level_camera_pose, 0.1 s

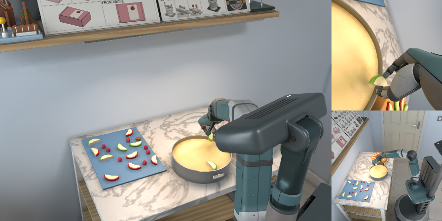R 208 795 1186, 37 91 19, -59 7 81, 12, tips 15 28 124, 16 66 125, 7 44 69. Base. Camera 894, 1 50 87, 100 -1 0
R552699547537591519441507581012t500500500i500500500m500500500 B500500500

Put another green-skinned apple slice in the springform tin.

R552699547537591519441507580000t502503500i500497499
